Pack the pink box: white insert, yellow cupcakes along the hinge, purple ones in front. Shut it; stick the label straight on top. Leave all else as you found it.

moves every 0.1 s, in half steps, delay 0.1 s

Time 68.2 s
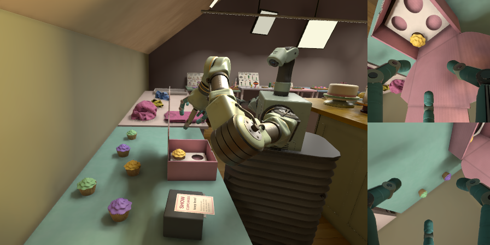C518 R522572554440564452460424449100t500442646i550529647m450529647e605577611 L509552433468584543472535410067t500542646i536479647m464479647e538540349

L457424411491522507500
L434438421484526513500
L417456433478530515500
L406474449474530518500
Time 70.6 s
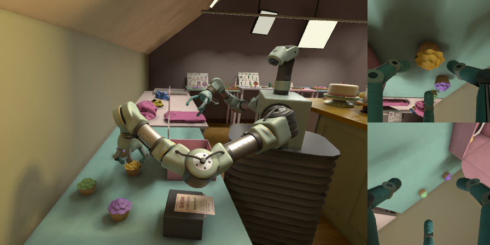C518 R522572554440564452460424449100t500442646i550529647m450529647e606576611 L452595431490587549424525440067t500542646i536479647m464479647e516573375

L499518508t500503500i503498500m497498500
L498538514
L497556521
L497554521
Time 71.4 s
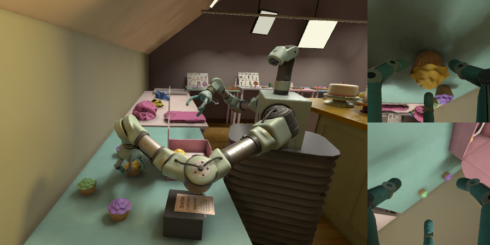C518 R522572554440564452460424449100t500442646i550529647m450529647e606576611 L451608436490587549424525440074t500545646i539478646m461478647e517580378

L502500500
hold
hold
Lt500496500i496502500m504502500
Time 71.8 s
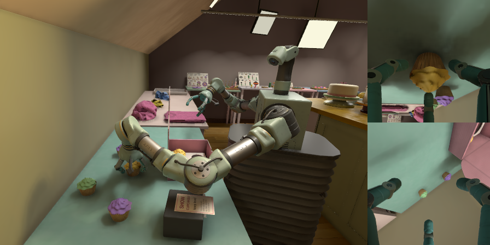C518 R522572554440564452460424449100t500442646i550529647m450529647e606576611 L451609436490587549424525440074t500545646i539478646m461478647e517581378

Lt500488500i490506500m510506500
Lt500488500i490506500m511506500
L502496500t500488500i490506500m511506500
Lt500500501i496502500m501501499
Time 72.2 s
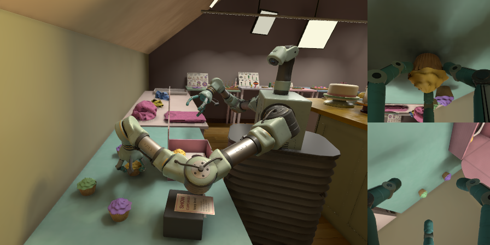C518 R522572554440564452460424449100t500442646i550529647m450529647e606576611 L451609436490587549424525440055t500534647i531482647m469481648e517581378

Lt500498499i496503499m505504498
Lt500494497i491505496m510507496
Li492504497m510506497
L502492500m509505497
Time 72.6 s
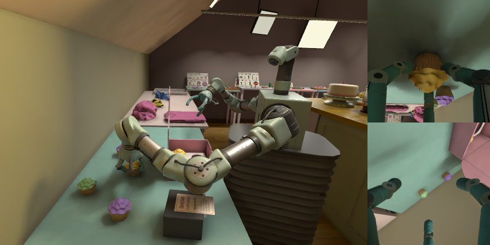C518 R522572554440564452460424449100t500442646i550529647m450529647e606576611 L451609436490587549424525440053t500534646i530483646m469483647e517580378

L502466500t500495499
L502436500500498500500i493504498
L502412500500490500500
L502408500500480500500
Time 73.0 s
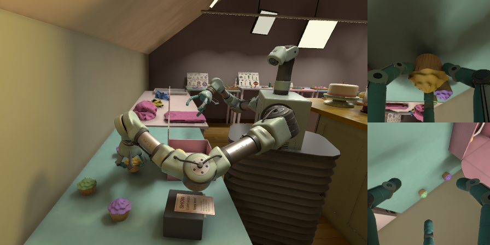C518 R522572554440564452460424449100t500442646i550529647m450529647e606576611 L451602436489587549425525439052t500533646i530483646m470483646e516578378

L502426502500470500500
L502446500500464500500
L506456499500460500500
L506448497502458502500e501480490
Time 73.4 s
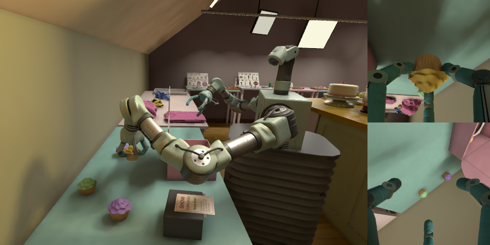C518 R522572554440564452460424449100t500442646i550529647m450529647e606576611 L451590436481587546437525426052t500533646i530483646m470483646e515570376

L508440497502458502500
L506436499500458500500
L504444501500464500500
L502456502500470500500
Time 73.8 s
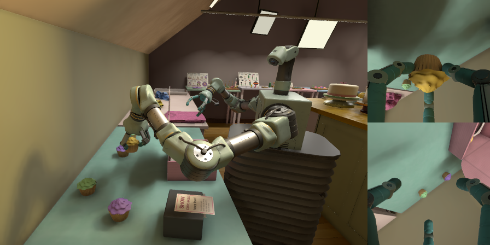C518 R522572554440564452460424449100t500442646i550529647m450529647e606576611 L451580436469587539458525413052t500533646i530483646m470483646e516566373

L502474502
L502486500500492500500
hold
L502498500i492504498m509503498
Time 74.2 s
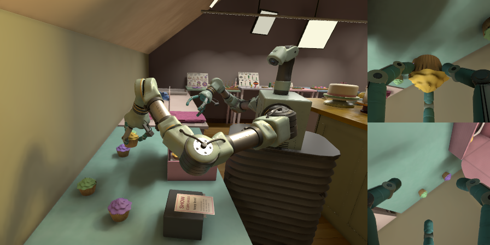C518 R522572554440564452460424449100t500442646i550529647m450529647e606576611 L451576436465587536468525409052t500533646i530483646m470483646e515561373

hold
B500500501
B500500509
B500500524
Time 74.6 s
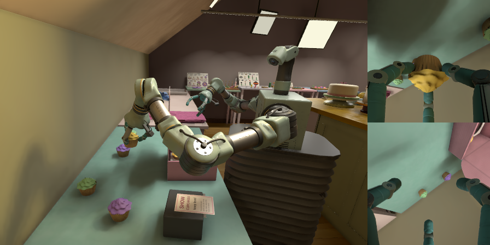C518 R521572554440564451460424449100t500442646i550529647m450529647e605576611 L451576435465587536468525408051t500533646i530483646m471482646e516561373

B500500542
B500501556
B500501566
B500501571
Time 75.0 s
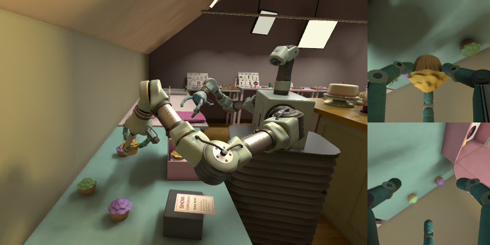C518 R510572539448564443468424444100t500442646i550529647m450529647e584576607 L458576411460587530482525405051t500533646i530483646m471482646e531561359

B500501571
B500501566
B500500555
B500500541
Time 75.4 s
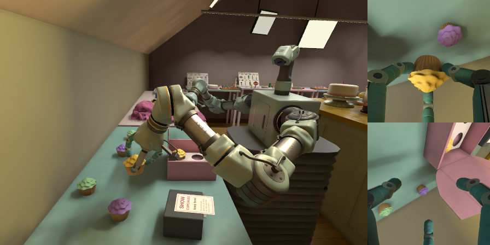C518 R499572517460564435479424438100t500442646i550529647m450529647e559576598 L471576382455587522500525403051t500533646i530483646m471482646e553561344

B500500523
hold
Lm507505498
hold
